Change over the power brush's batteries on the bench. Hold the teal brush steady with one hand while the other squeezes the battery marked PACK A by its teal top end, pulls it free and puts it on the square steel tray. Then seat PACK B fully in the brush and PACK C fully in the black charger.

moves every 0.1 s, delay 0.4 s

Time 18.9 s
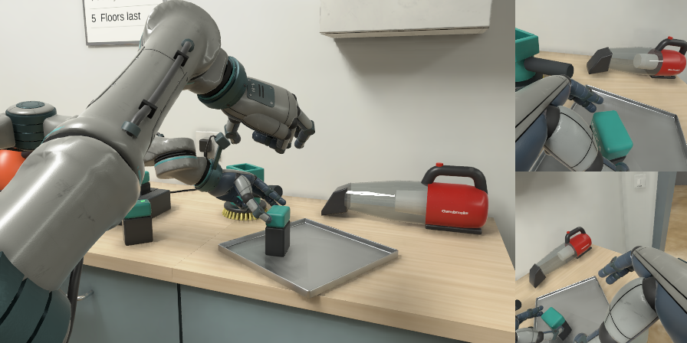C513 R505521410497568573600500504079t515501622i524595621m506595623r491531578l482532570e465530298 L509565458572565476470498405084t516501622i524401621m506404623r492471572l483469563e386525474

R488481484e504507501 L466495519500483501500r500499501l500499502
R490484487e505507505 L466499520501482501500
R493489491e504504504 L465500520500481501500
R496494496 L466500520500481500500l500499501
L466500520500481500500l500499501
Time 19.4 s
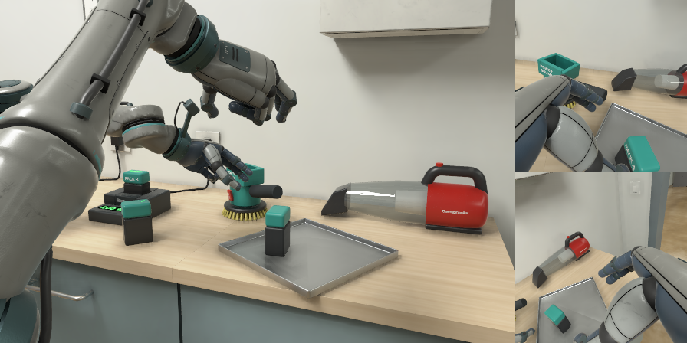C513 R498510401497568573600500504079t515501622i524595621m506595623r491531578l482532570e462531296 L492552466575565487485498401084t515502622i523403621m506403623r492469577l482469568e374515481

L465500520500481501500
L466500520500481501500
L466500520501480501500
L466500520501480501500l500500501e494490498
L466500520500481501500
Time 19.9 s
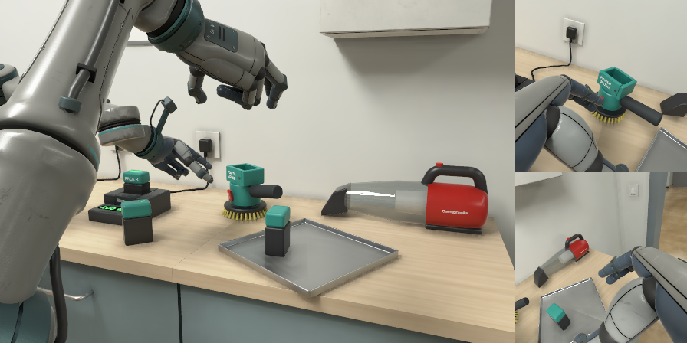C513 R495506397497568573600500504079t515501622i524595621m506595623r491531578l482532570e463533297 L473551478575565514519498402084t515502622i523403621m506403623r492468578l482468570e366506482

L467500521500481501500
L467500521500481501500
L467500521500481501500
L467500521500481501500
L467500521500481500500
